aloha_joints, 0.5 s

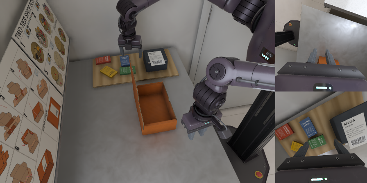R joints 120 63 -134 77 -81 11 45, 473 -520 976, -7 -11 -99, -81 59 -1, 87. L joints 123 16 -121 99 -65 28 76, 477 50 1033, 0 0 -100, 100 -9 0, 30. Torso joints 755. Base. Camera 774 286 1653, -24 -61 -75, -91 42 -5
[2.145, 0.271, -2.104, 1.719, -1.129, 0.490, 1.323, 0.28, 2.087, 1.102, -2.340, 1.337, -1.415, 0.191, 0.794, 0.79, 0.755, 0.000, 0.000, 0.000]

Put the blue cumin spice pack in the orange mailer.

[2.146, 0.273, -2.103, 1.722, -1.129, 0.490, 1.323, 0.28, 2.002, 1.040, -2.384, 1.049, -1.323, 0.227, 0.210, 0.79, 0.755, 0.000, 0.000, 0.000]
